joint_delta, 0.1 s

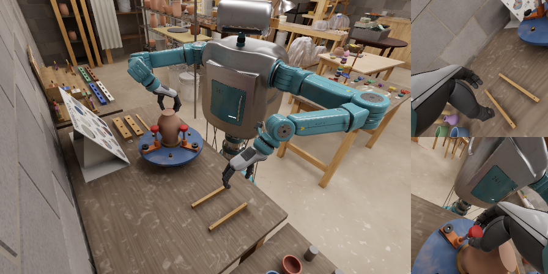R joints 88 41 -73 103 122 -97 -80, 377 -148 214, 0 0 -100, -84 54 0, 27, tips 16 25 124, 24 66 125, 6 67 125. L joints 108 76 -106 120 73 -49 28, 477 300 172, 0 -1 -100, -92 39 0, 64, tips 15 -7 124, 24 -86 126, 6 -86 126. Torso joints 293. Base. Camera 910 509 706, -61 -50 -61, -65 76 3

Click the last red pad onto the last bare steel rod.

R493501498502493504496485t502532488i498485495m499482492 L500500500500500500500499t500499500i500500500m500499500
